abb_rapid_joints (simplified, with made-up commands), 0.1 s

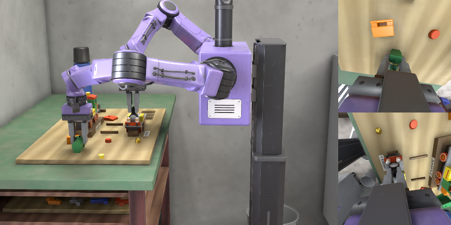R joints 132 20 61 116 -36 -77 8, 379 -24 116, 1 0 -100, 100 3 1, 14. L joints 107 38 66 94 -50 -91 -8, 534 167 53, 0 0 -100, -100 -6 0, 31. Torso joints 707. Base. Camera 53 1684 526, 11 -96 -24, -99 -11 -2
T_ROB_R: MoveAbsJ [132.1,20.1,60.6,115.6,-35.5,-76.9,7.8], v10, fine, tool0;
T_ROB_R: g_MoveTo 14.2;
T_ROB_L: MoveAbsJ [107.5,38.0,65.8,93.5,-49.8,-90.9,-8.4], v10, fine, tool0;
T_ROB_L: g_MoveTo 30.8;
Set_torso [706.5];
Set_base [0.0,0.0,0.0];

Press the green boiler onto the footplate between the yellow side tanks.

T_ROB_R: MoveAbsJ [132.3,20.2,60.6,115.5,-34.8,-77.3,7.4], v30, fine, tool0;
T_ROB_R: g_MoveTo 0.0;
T_ROB_L: MoveAbsJ [107.5,37.9,65.8,93.3,-49.7,-91.0,-8.5], v20, fine, tool0;
T_ROB_L: g_MoveTo 0.6;
Set_torso [705.5];
Set_base [0.2,0.0,0.0];
